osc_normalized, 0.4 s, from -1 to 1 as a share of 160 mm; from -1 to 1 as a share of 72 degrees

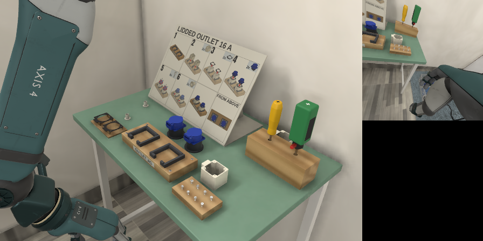R 347 -67 93, 4 25 -97, 78 -61 -13, 50, tips 15 14 124, 21 79 126, 4 79 125. Base. Camera 237 -463 608, 51 67 -54, 80 -60 1

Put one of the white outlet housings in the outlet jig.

[0.069, -0.388, 0.008, 0.123, -0.006, -0.342, 0.46, 0.000, 0.044, 0.000, 0.000, -0.045, 0.001, 0.000, -0.043, 0.000, 0.000, 0.000, 0.000]
